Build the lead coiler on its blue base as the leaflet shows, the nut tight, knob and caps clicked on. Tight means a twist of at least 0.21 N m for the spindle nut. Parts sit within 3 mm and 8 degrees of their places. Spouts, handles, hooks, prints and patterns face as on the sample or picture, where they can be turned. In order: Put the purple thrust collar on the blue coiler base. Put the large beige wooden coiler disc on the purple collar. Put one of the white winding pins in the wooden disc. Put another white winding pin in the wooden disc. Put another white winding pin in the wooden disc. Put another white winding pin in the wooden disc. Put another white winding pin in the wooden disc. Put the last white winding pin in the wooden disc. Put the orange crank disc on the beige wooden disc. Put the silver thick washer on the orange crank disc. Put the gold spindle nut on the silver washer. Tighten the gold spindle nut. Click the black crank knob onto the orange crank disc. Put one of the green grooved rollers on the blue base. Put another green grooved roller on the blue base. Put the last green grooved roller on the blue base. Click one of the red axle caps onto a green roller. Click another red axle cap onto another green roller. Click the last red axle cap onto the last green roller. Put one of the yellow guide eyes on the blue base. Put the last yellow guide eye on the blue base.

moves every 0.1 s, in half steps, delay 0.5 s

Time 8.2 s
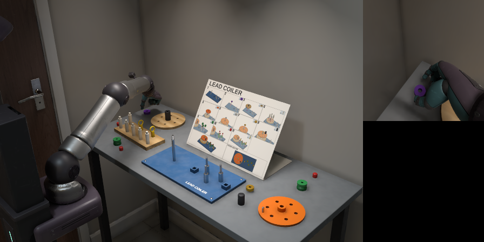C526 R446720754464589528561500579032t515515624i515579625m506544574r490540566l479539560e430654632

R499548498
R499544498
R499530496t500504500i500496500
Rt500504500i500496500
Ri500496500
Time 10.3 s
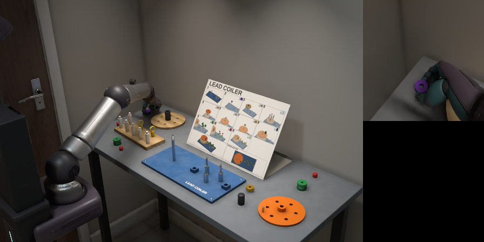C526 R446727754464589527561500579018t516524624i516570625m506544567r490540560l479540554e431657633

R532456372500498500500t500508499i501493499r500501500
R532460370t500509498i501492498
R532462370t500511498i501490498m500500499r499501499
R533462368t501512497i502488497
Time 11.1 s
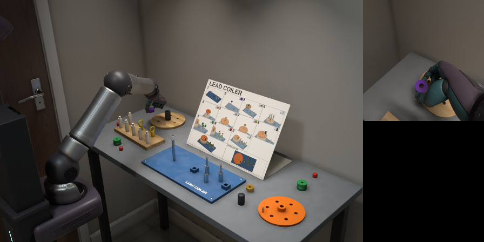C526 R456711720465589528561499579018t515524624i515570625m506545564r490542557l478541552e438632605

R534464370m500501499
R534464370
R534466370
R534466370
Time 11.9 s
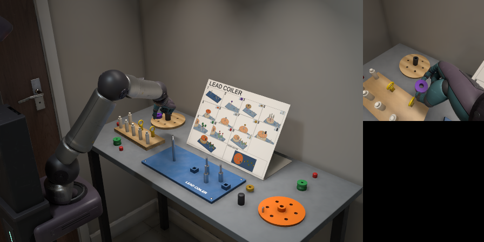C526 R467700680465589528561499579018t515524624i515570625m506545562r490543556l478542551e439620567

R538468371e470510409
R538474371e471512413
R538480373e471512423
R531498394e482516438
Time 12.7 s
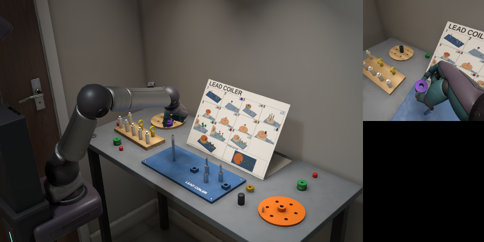C526 R481690635465589528561499579018t515524624i515570625m506545562r490543556l478542551e429620535

Rm500499502
Ri501494499r500499501
R498498500
hold
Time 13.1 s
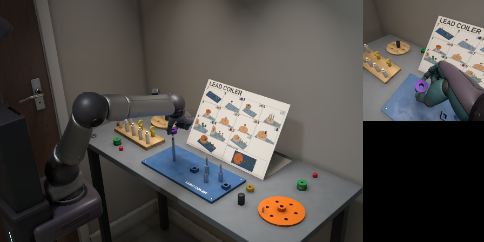C526 R483693629464589528561500579019t515524624i515570625m506545562r490543556l478542551e429623529

hold
hold
R498500501
hold
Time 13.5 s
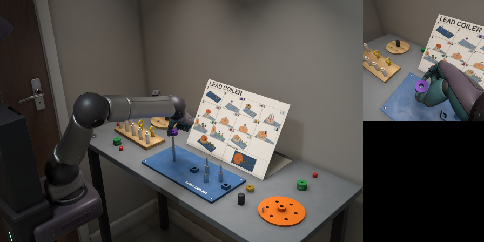C526 R483694629464589528561500579019t515524624i515570625m506544564r490542557l478541552e429623529

hold
R498498500
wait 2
R496500499
R496502501502500500500
R496506501
R496506499
R498510500
R498514500
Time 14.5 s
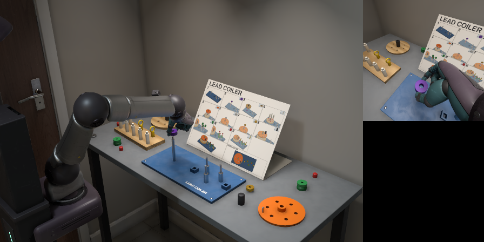C526 R483694629464589528561500579019t515524624i515570625m506544564r490542557l478541552e429623529

R498524500
R498536500
R498550500
R498560500
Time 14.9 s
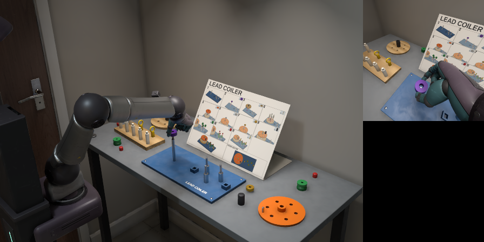C526 R483695629464589528561499579019t515524624i515570625m506544564r490542557l478541552e430623529

R498566500
R498566500
R498566500
R499566498
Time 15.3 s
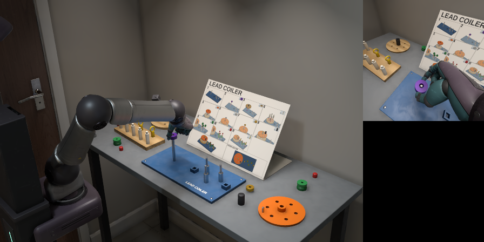C526 R483700629464589528561499579019t515524624i515570625m506544564r490542557l478541552e432625528

R498566500
R499564498
R498554500
R496538499
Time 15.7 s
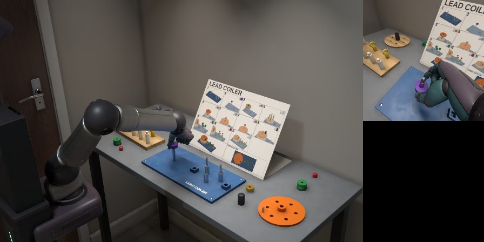C526 R483711629464589528561499579019t515524624i515570625m506544564r490542557l478541552e438629528

R498522500
hold
hold
Rt500506499i501493499m500500501r500500501l500500501
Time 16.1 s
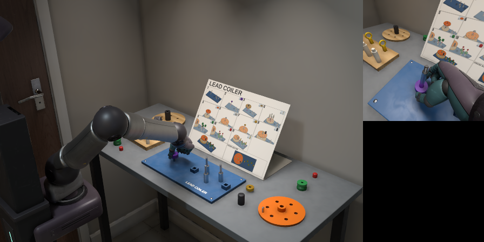C526 R483723629464589529561499579019t515524624i515570625m506544564r490542557l478541552e443634527

Rt500508499i501492499m501500500r500501500
Rt500509498i501490498m500500499r500501499l500500499
Rt500505499i501495499m500500499r500500499l500500499
Rt500499500i500500499m499500500r500499500
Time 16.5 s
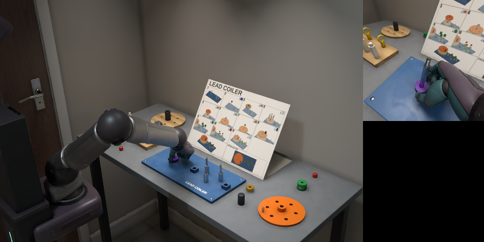C526 R483725629464589528561499579019t516524624i515570625m506544565r490542558l478541552e445636527

Rt500498500i500503500
Rt500495500i500504500
Ri500504500
Rt499495500
Rt499496500
Rt499496500i500502500
R498494500i500501500
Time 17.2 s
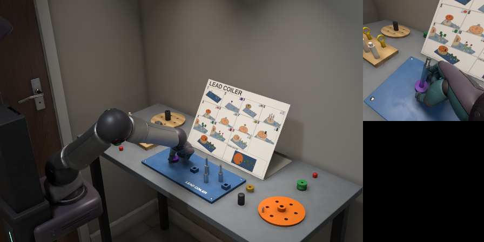C526 R483725629464589528561499579020t516523624i515573625m506544564r490542557l478541552e445636527

R498484500
R498476500i500499500
R498470500m501499505r500500502l501499504
R498474500t499500500m501499507r500499506l500499503
Rm500499507l501498504
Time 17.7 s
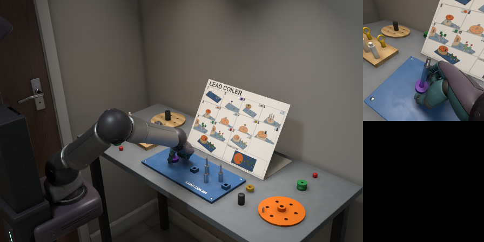C526 R483725629464589528561499579027t516519624i515576625m506544564r490542557l478541552e444636527

Ri500501500m500500505r500500504l500499504
R498496500r500500502l501499504
Rm500500502r500500502l500500503
hold
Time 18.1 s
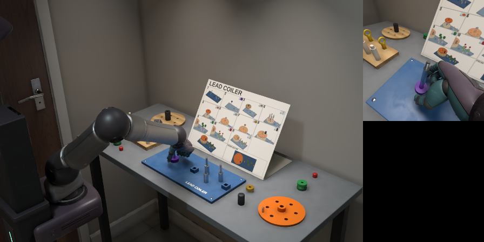C526 R482721629464589528561499579028t516517624i515576625m506543568r490541560l478540554e442634527

Rm500500501
Rt500497501i500504501m500500504r500500501
Rt500489502i503514502m499505523
Rt500479501i505522501m499522542
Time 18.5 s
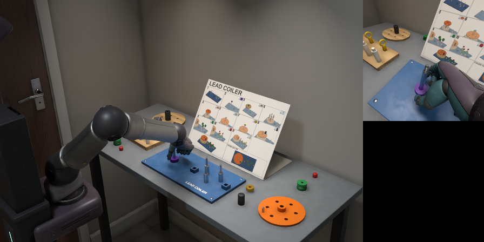C526 R482720629464589528561499579028t515517624i515576625m506543573r490541564l479539558e442633527

Rt500476498i506520499m500555545
Rt500482497i506516497m501553528r500499501
Rm502541509
Rm501518500
hold
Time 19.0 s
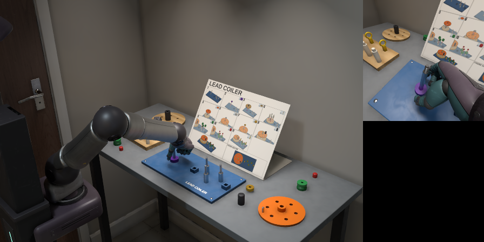C526 R482720629464589528561499579040t515510626i516586627m506544588r490541565l478539559e442633527

Rm500503500
hold
R498494500t500513501i500488501m500492500
R498476501499500498500t500517501i500485501m500488500
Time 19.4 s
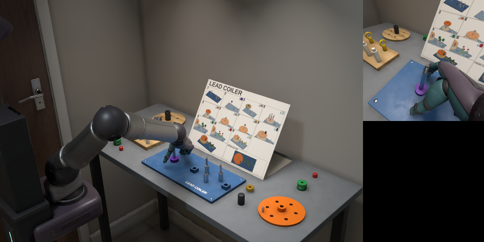C526 R482720629464589528561499579096t515489623i523605624m506601626r490540566l478539559e442633527

R499450506495502495500t500515501i500486501m500489500
R496418518494504492500t500513500i500488500m500488500
R493398537490506489500t500514500i500488500m500488500
R489396563489506487500t500507500i500489500m500488500
R487408589489506487500t500505500i500496500m500488500
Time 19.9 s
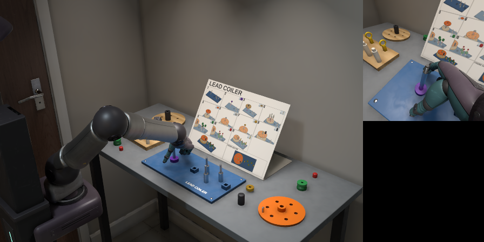C526 R482719629464589528561499579084t515499624i523595625m506599625r490540566l478539559e441633528

R485430609489506487500t500503500i500496500m500495500
R486452624491506488500m500495500
R484472630491504488500t501500500i500499500m500499500
R485486634493504488500t500504499i500497499m500495499r500500498
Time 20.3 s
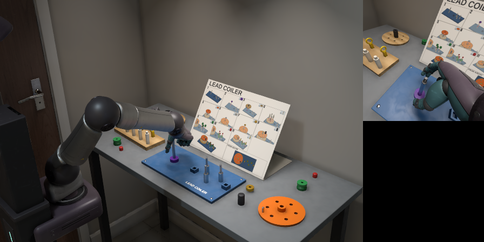C526 R482705634470592525563500578054t515514624i523581625m506585626r490540566l478539559e432622535

R485492634492504490500t500501500i500499500m500499500r500500499
R483496636492506490500t500506499i500496499m500497499
R483496636492506490500t500499500i501500500m500501500r500500501
R483498636492506490500i500501500
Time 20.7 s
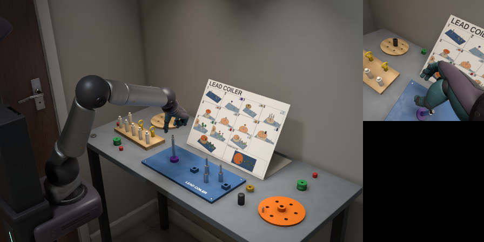C526 R480696650476595520565500576046t515516624i523577626m506578626r490540566l478539559e428614554

R485498634492504490500e513530614
R487498635491504488500e512538616
R487498635491504488500
R487502635491506488500
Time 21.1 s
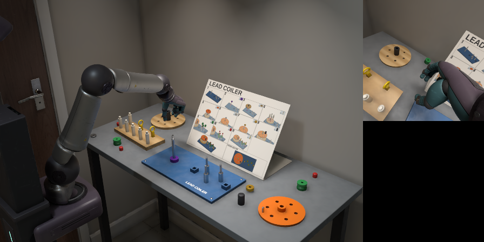C526 R478695672482597516567500574041t515519624i523575625m506575625r490540565l478539559e429615573

R487510635490506489500
R489524629490506489500
R490550613489506487500
R492570588489506487500
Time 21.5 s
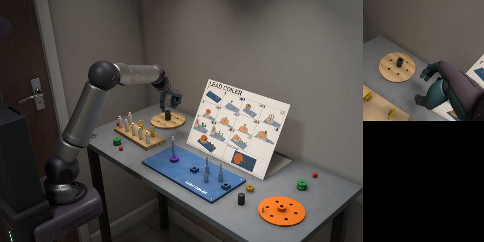C526 R476695695488599511569500572044t515517624i523576625m506576625r490540566l478539559e431620592

R495574556490504489500
R497562530494504492500
R500536508
R500516500
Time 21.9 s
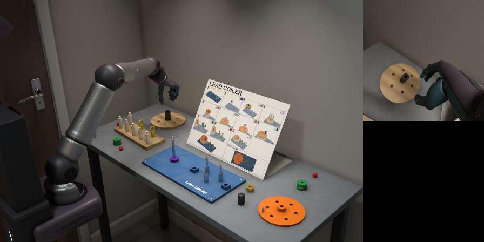C526 R474697717494600505571501570044t515517624i523576625m506576625r490540566l478539559e430632613

hold
hold
R499498498
hold
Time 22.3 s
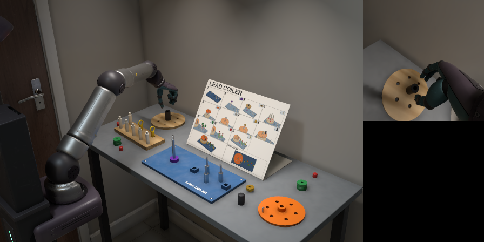C526 R474710727500600499573501568044t515517624i523576625m506576625r490540566l478539559e428640623

hold
R501498496
hold
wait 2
R499516496
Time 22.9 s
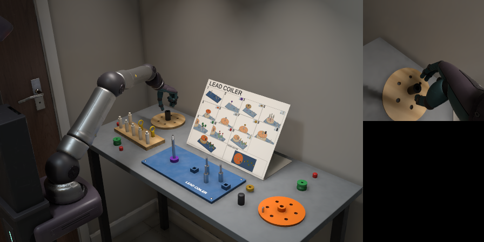C526 R474710727500600500574500568044t515517624i523576625m506576625r490540566l478539559e428640623

R499534496t500505500i500496500m500495500
R499548496
R499546496i500496500
R500530498502500499500t500503500i500496500m500495500
Rt500503500i500496500
Ri500496500m500496500
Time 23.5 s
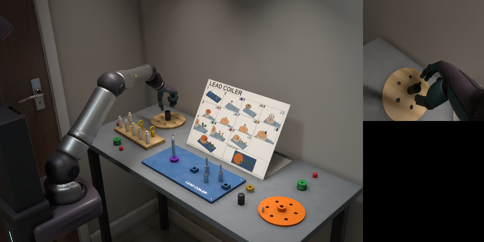C526 R474712727500600500574500568044t515517624i523576625m506576625r490540566l478539559e428641623

R499498496500500500500t500503500i500496500m500495500
Rt500503500i500496500
Ri500496500m500495500
Rt500503500i500496500m500501500
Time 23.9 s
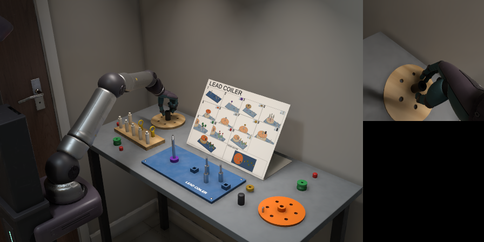C526 R474719727500600500574500568032t515523624i523570625m506569625r490540566l478539559e428642624

R500498498t500498500i500498500m500501500
Rt500505499m500497499r500500499
Rt501512498i499496499m500493498r500500497l501501498
Rt501510498i500497499m500495498
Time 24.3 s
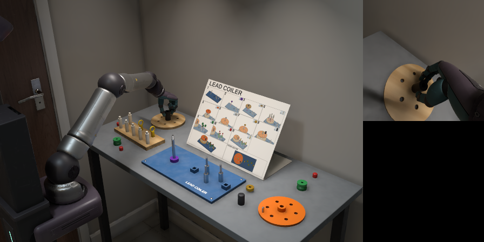C526 R474719726500600500574500568025t515526624i523566625m506565625r490540566l478539559e428642624

Rt501507499m500497499r500500497l501501497
R500488498t501509498i500496499m499495499r500500497
R499472498t501510497i499495498m499495498r500500497l500500498
R501444488t501512497i499493498m500493498r500500497l500500498
R502412474t501514496i499492498m500492497r500500497l500500498
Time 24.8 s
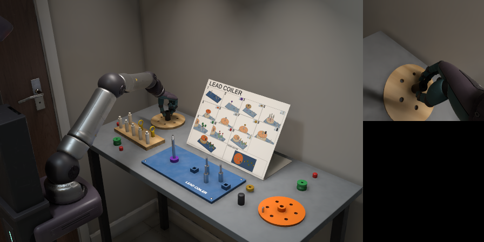C526 R474719727500600500574500568022t515527624i523565625m507563625r490540564l479540558e428642624

R504394448t501515496l500501498e501442443
R504394419t501516496i499491498m500492497r500501497l500501498e498428421
R508406393l500501498
R509422375l500501498
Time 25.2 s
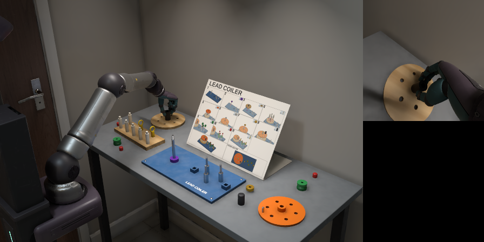C526 R474717727500600500574500568021t516528624i524565625m506563625r490540561l479540555e428641624

R508434366r499501499
R509446363
R510454359
R510462359i498492497r500502499
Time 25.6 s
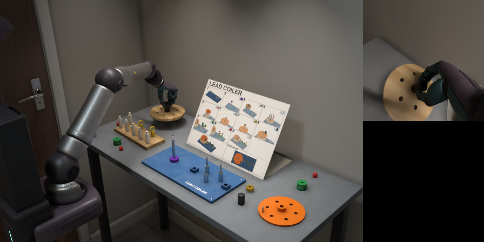C526 R475700716501600500574499568021t516528624i524564625m507562625r490541557l478541552e427629612

R511466355
R511470355
R511472355
R511474355
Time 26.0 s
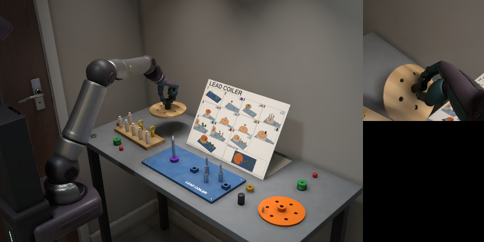C526 R476691696501600501573499568021t516528624i524564625m507562625r490541556l478542551e423617593

R511474355
R511476355
R511480357
R510486359
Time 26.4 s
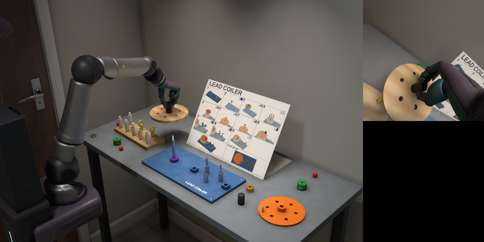C526 R479685673501600500573499568021t516528624i524564625m507562625r490543556l478542551e414609577

R508500379
R505518415
R503524453
R501520480
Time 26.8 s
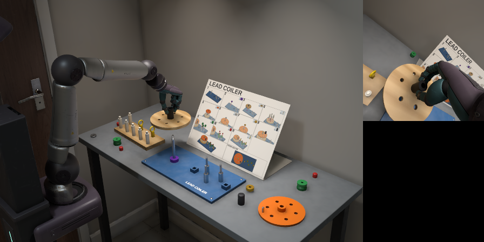C526 R481681646501600500574499568021t516528624i524564625m507562625r490543556l478542551e401605567

R500508492
hold
hold
hold
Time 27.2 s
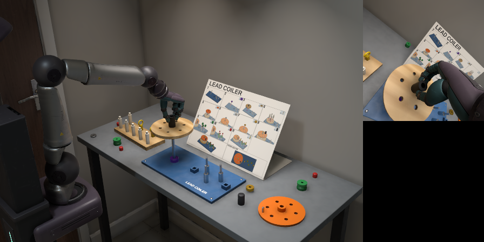C526 R482683630501600500574499568021t516528624i524564625m507562625r490543556l478542551e392605565

hold
hold
R500498500
hold
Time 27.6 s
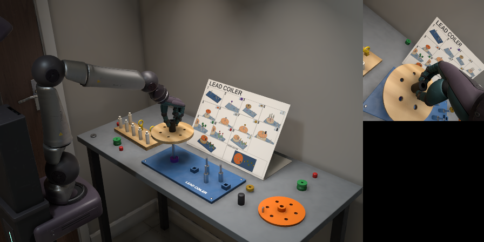C526 R483684629500600500574500568021t516528624i524564625m507562625r490543556l478542551e393605565

hold
hold
R499502498500498500500
R499504496499496498500
R499506496
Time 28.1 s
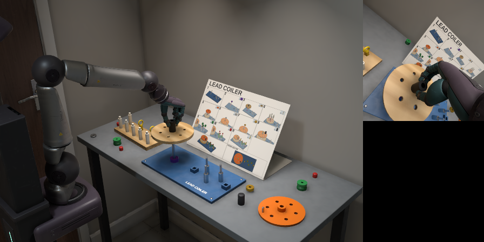C526 R483684629500600500574500568021t516528624i524564625m507562625r490543556l478542551e393605565

R499506498
R499508498500498500500
R499514498
R499526498
R500540498
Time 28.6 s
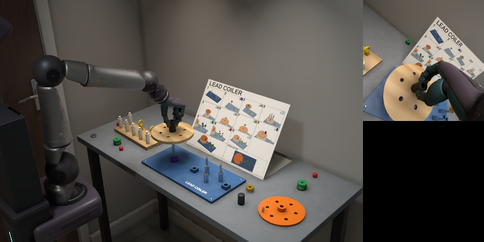C526 R483685629501600500573500569021t516528624i524564625m507562625r490543556l478542551e393605565

R500554500
R499564498
R499568498
R499570498
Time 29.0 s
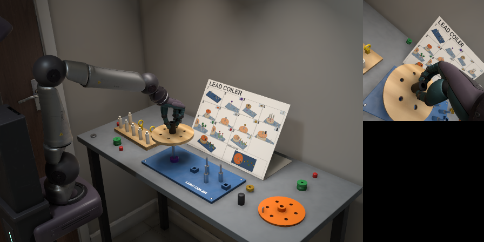C526 R483687629501600499572500570021t516528624i524564625m507562625r490543556l478542551e394605565

R499570498
R499570498
R499558498e544508498
R499544498
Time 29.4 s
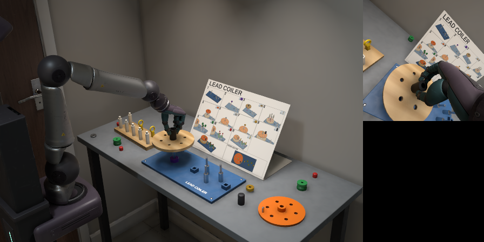C526 R483698629501600499572500570021t516528624i524564625m507562625r490543556l478542551e399605565

R499524498
hold
hold
hold
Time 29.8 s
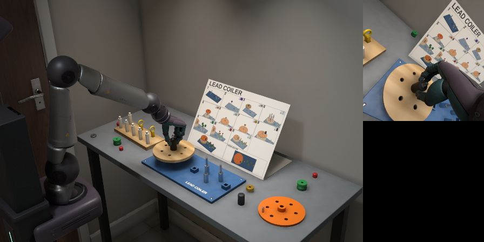C526 R483708629501600499572500570021t516528624i524564625m507562625r490543556l478542551e406606565

Rt500508498i499496499m500496498
Rt500499500i500499500m500499500
Rt500498500i500502500m500502500
Rt500496500i500504500m500504500
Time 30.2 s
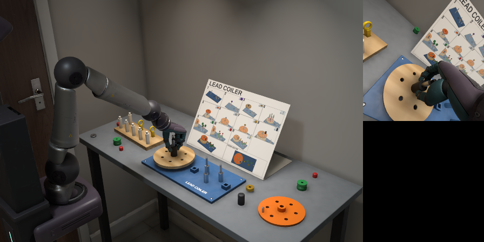C526 R483712629501600499572500570021t516527624i524564625m507562625r490543556l478542551e409607565

Rt500494500i500508500m500510500r500499502l500499501
Rt499495500i500507500m500510500r500497503l501498505
Rt499498500i500504500m500506500r500498506l500499503
Rr500499504l501499506
R500490500l500499504
R500474500r500501504
R500454500500504500500t500503500m499499500r500500504l500499502
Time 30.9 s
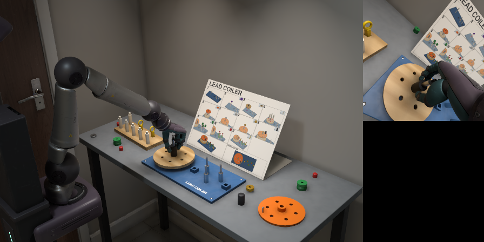C526 R482713629501600499572500570033t516522624i524570625m507569625r490542557l478541552e409607565

R496442501500512500500t500508499i499497500m499496499r500500503l501500500
R486438515500522500500t500502500i500499500m500499500r500499502l501500501
R470440534500534500500t500507499i499495500m500496499r500500499l501500499
R454448557500540500500t500500501i500499500m501500500r500500501l500500501
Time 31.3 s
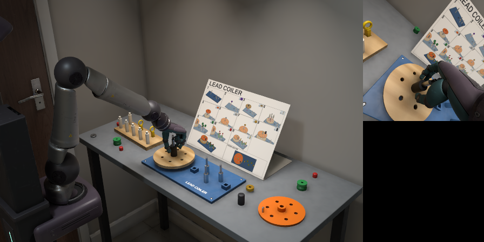C526 R483712629501600499572500570037t515521624i524573625m507573625r490541562l478540558e408607565

R437460576500542500500t500507498i500496499m500496499r500500499l500500499
R428474590502540500500t500501500i500499500m500499500r500500501l500500501
R422486599502538500500t500497500
R419496602502538499500m500500501
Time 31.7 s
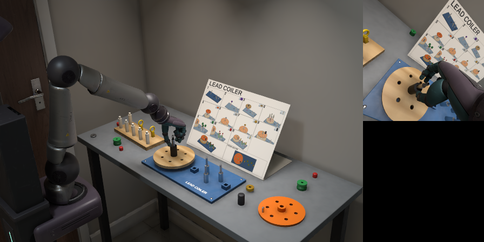C526 R481702631501600499579500562030t515526624i524571625m506571625r490540565l479539559e400605566

R418508604502538499500t500496501
R424522597502542499500
R436536582502544500500
R451546559502542500500
